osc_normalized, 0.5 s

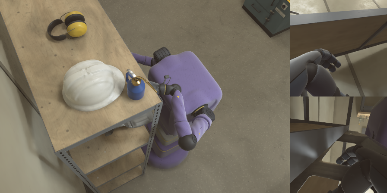R 321 -404 1251, 58 23 78, -9 97 -22, 66, tips 17 0 105, 26 81 106, 7 81 106. L 342 -29 1536, 63 -58 -51, -60 5 -80, 70, tips 17 3 106, 26 -83 107, 7 -83 107. Camera 702 576 2762, -26 -38 -89, -88 48 5

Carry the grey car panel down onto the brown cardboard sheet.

[0.000, 0.000, 0.000, 0.000, 0.000, 0.000, -0.31, 0.000, 0.039, 0.000, 0.000, -0.026, 0.000, 0.000, -0.032, -0.001, 0.000, 0.000, 0.000, 0.000, 0.000, 0.000, -0.70, 0.000, 0.000, 0.000, 0.000, 0.000, 0.000, 0.000, 0.000, 0.000]
